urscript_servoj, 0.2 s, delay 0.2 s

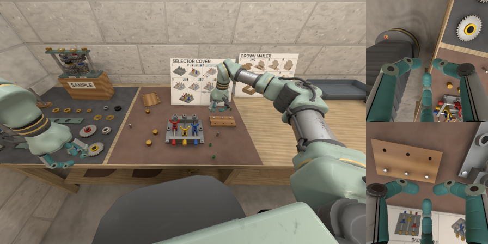R joints 87 41 -88 70 -127 108 118, 598 -323 904, 0 0 -100, 54 84 0, 26, tips 0 -23 133, 17 10 132, -17 10 132. L joints 105 64 -95 127 -117 113 55, 380 300 991, 0 0 -100, 87 50 0, 23, tips 0 20 147, 17 -10 146, -17 -10 146. Torso joints 341. Base. Head -12 46. Camera 105 -17 1376, 67 -15 -72, -21 -98 0
servoj([1.5114, 0.7133, -1.5330, 1.2249, -2.2182, 1.8819, 2.0518]) # right
rq_move(208) # right
set_thumb([0.000, -0.023, 0.133]) # right
set_index([0.017, 0.010, 0.132]) # right
set_middle([-0.017, 0.010, 0.132]) # right
servoj([1.8272, 1.1205, -1.6553, 2.2110, -2.0450, 1.9757, 0.9663]) # left
rq_move(213) # left
set_thumb([0.000, 0.020, 0.147]) # left
set_index([0.017, -0.010, 0.146]) # left
set_middle([-0.017, -0.010, 0.146]) # left
set_torso([0.341])
set_base([0.000, 0.000, 0.0000])
set_head([-0.2151, 0.8061])

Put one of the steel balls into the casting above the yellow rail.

servoj([1.4914, 0.7129, -1.5283, 1.2244, -2.2207, 1.8642, 2.0606]) # right
rq_move(223) # right
set_thumb([0.000, -0.019, 0.131]) # right
set_index([0.012, 0.006, 0.130]) # right
set_middle([-0.012, 0.007, 0.130]) # right
set_index([0.017, -0.010, 0.147]) # left
set_middle([-0.018, -0.010, 0.146]) # left
set_base([0.000, 0.000, 0.0003])
